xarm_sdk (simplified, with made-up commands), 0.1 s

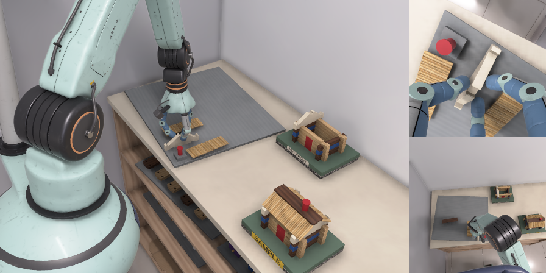R 348 187 47, -1 -7 -100, 11 99 -7, 24, tips 0 -20 147, 18 10 147, -18 10 147. Base. Camera -150 -672 828, 44 65 -63, 83 -56 0
arm.set_servo_cartesian([347.8, 187.4, 46.8, -176.1, 0.0, 173.9])
arm.set_gripper_position(145)
arm.move_thumb(0.0, -19.6, 146.7)
arm.move_index(17.6, 9.9, 146.9)
arm.move_middle(-17.7, 10.5, 146.9)
base.move(0.0, 0.0, 0.0)

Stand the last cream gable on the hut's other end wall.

arm.set_servo_cartesian([347.6, 187.5, 47.0, -176.1, 0.1, 173.9])
arm.set_gripper_position(144)
arm.move_index(17.4, 9.9, 147.0)
arm.move_middle(-17.4, 10.4, 146.8)
